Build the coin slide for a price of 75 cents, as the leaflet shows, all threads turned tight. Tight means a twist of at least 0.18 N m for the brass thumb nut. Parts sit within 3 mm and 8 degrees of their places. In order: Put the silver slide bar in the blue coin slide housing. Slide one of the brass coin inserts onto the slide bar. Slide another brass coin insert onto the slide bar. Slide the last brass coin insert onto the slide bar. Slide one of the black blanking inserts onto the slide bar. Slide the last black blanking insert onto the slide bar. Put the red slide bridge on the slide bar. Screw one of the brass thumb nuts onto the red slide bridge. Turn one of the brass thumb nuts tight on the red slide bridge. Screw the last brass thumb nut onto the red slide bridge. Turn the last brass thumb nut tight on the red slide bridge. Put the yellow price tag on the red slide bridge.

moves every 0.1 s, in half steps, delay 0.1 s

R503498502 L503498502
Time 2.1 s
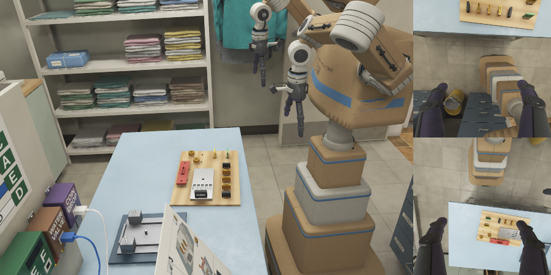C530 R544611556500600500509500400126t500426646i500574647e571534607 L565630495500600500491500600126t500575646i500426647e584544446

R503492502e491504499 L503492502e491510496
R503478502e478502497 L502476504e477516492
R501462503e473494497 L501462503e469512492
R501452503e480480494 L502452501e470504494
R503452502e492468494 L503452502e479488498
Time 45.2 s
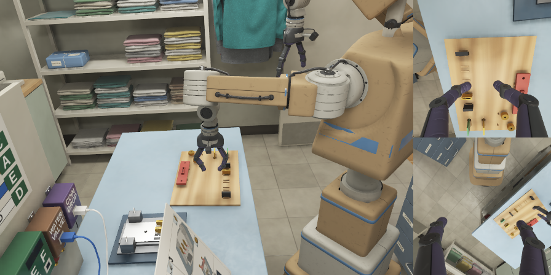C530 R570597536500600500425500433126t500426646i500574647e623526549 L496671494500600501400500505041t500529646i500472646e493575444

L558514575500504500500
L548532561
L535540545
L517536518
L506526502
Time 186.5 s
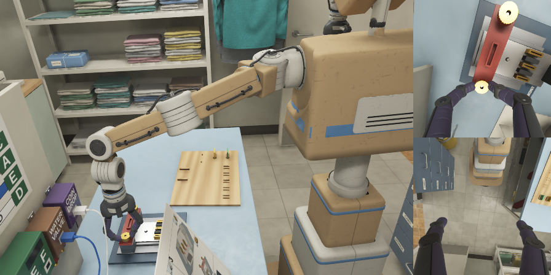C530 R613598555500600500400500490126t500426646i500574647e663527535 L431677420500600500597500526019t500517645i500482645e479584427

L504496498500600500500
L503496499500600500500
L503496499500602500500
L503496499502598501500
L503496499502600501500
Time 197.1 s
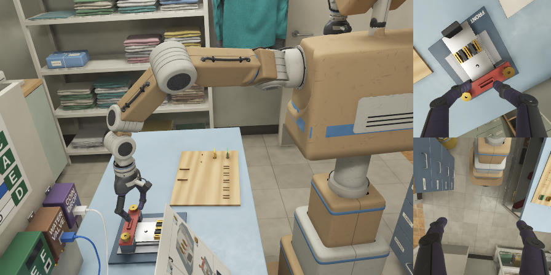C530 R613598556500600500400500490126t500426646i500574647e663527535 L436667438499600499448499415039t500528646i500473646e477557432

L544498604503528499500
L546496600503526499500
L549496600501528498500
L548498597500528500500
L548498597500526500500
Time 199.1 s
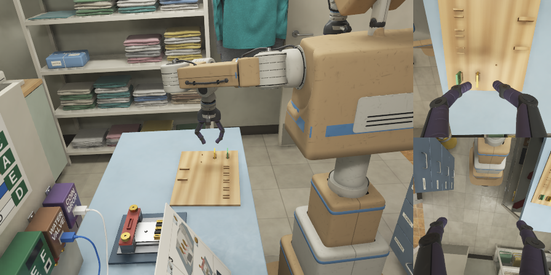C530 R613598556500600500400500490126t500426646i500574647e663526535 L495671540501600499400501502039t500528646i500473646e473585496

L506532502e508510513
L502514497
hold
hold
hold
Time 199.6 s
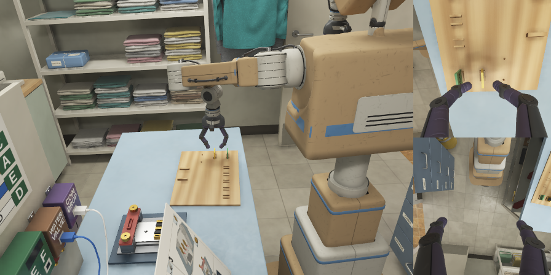C530 R613597555500600500400500490126t500426646i500574647e663526534 L498679543500600500400500506039t500528646i500473646e475587501

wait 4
L502498497
hold
L502496497
hold
L504496498
L504498498t500494500i500506500
L502504497t500497499i500504499
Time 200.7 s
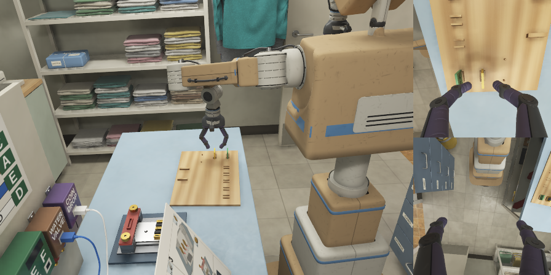C530 R613597556500600500400500490126t500426646i500574647e663526535 L498679543500600500400500506039t500528646i500473646e475587501

L498510496t500488496i500517495
L498514496500502500500t500495500i500504500
L502516497t500497501i500502501
L504514498t500500502i500499503
L501512498t500496499i500507499
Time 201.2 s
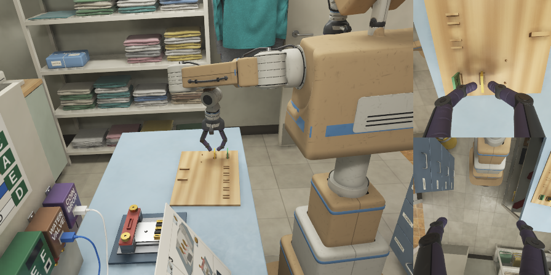C530 R613597556500600500400500490126t500426646i500574647e663526535 L498683543501600500400501507021t500519645i500482645e475589501

L501506498t500485494i500523491
Lt500495499i500507498
Lt500503502i500494502
Lt500507504i500488505
Lt500505502
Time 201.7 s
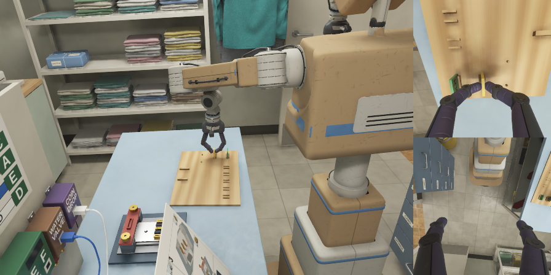C530 R613597556500600500400500490126t500426646i500574647e663526535 L498685543500600500400500507003t500512644i500492643e476590501

Li500497501
hold
hold
Lt500499500
hold
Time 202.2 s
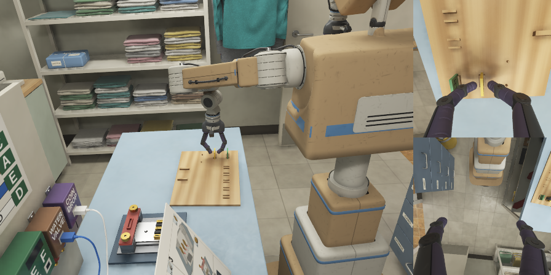C530 R613597556500600500400500490126t500426646i500574647e663526535 L498685543500600500400500507019t500518646i500483647e476590501

hold
Lt500494500i500505500
hold
Lt500494500i500505500
Lt500494500i500506500
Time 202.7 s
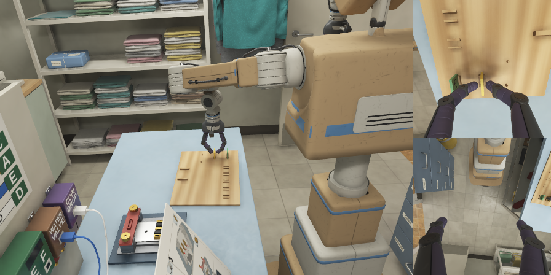C530 R613597556500600500400500490126t500426646i500574647e663526535 L497685543500600500400500507011t500513646i500486647e476590501

Lt500494500i500506500
Lt500494500i500506500
L501488498t500497498i500504498
L502470497t500493496i500511494
L494452487t500489493i500518490
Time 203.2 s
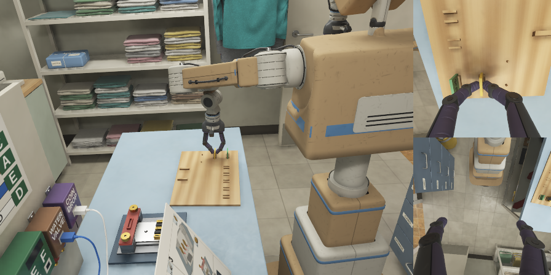C530 R613597556500600500400500490126t500426646i500574647e663526535 L497684543500600500400500507002t500508647i500490648e476590501

L474442463t500487493i500520490
L455446441500498500500
L445468425t500488494i500519491
L438482416
L436488412499498502500
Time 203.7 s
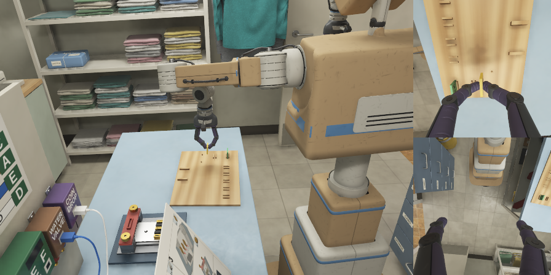C530 R613597555500600500400500490126t500426646i500574647e663526535 L489673531500600501400500506000t500507645i500491646e469582486

L438490413
L439490411498498499500
L441490408498498499500
L442490411
L441490408500498500500
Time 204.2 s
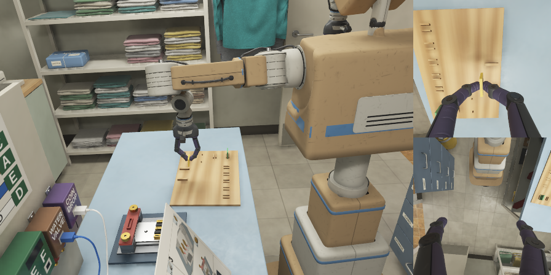C530 R613597555500600500400500490126t500426646i500574647e663526535 L471671508500600500400500504000t500507645i500491646e466575461

L442490406e517476420
L445490406499498502500
L447490407
L448488405500498500500
L449488403
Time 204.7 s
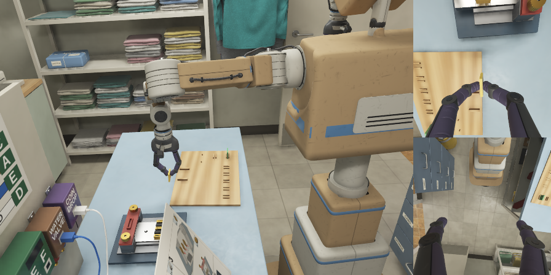C530 R613597555500600500400500490126t500426646i500574647e663527535 L456669485500600500400500503000t500507645i500491646e471567441

L449490403502498501500
L452490406501498503500e516490472
L453490401499498502500e514496476
L454492400
L456494403499498502500
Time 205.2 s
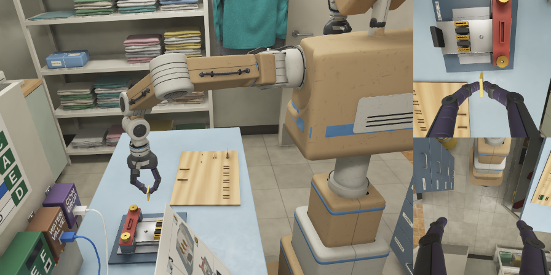C530 R613597555500600500400500490126t500426646i500574647e663527535 L442667459500600500400500501000t500507645i500491646e476563431

L458494407499498502500
L466500425
L482508455
L494512479
L500506493
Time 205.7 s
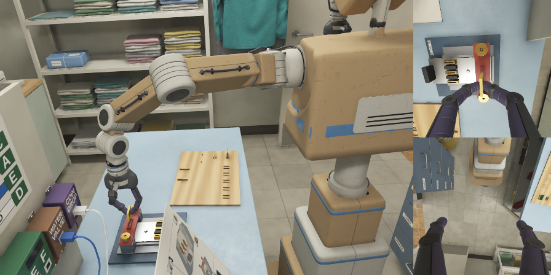C530 R613597555500600500400500490126t500426646i500574647e663527535 L431668436500600500400500500000t500507645i500491646e476564431

hold
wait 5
L503498499
hold
hold
L503500499501500496500
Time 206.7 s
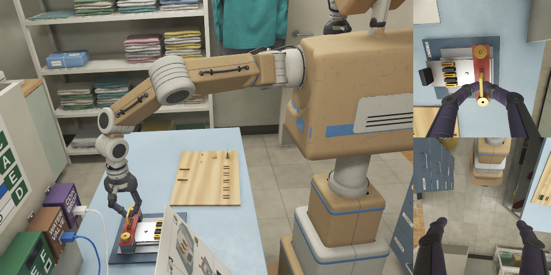C530 R613598556500600500400500490126t500426646i500574647e663527535 L430669435500600500400500500000t500507645i500491646e476565431

L501502498502500494500
L499502497500500493500
L499504497500500493500
L501504498
L503504499
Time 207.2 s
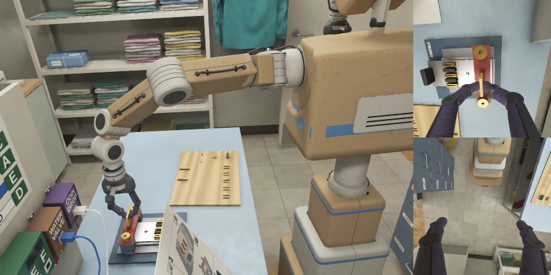C530 R613598556500600500400500490126t500426646i500574647e663527535 L430670435505600500400505500000t500507645i500491646e474567435

L503506499500500500500
L503506499
L503504499
L503504499
hold
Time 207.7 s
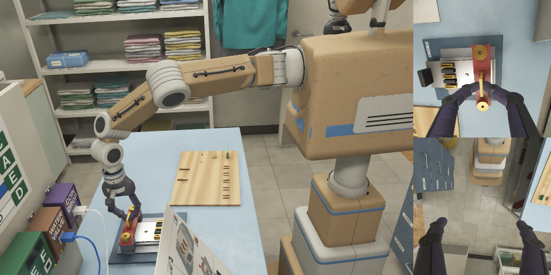C530 R613597555500600500400500490126t500426646i500574647e663527535 L430673435506600500400506500000t500507645i500491646e473569436

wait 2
Lt500491496i500515493
Lt500497499i500505498
Lt500501500i500499500
Lt500503500i500497500
Lt500505500i500495500
Lt500519500i500483500
